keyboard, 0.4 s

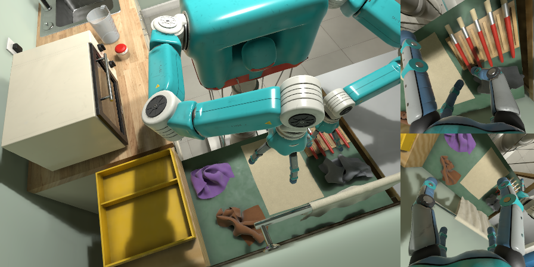R 121 565 233, 0 100 0, 97 0 25, 126, tips 0 -73 123, 72 0 123, 0 72 123, -72 0 123. L 352 897 440, 0 100 0, 80 0 60, 23, tips 0 18 123, 96 0 109, 0 -18 123, -96 0 109. Base. Camera 1773, -12 88 46, 99 14 0

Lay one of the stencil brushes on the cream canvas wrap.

L> a7 f23 w9 e10
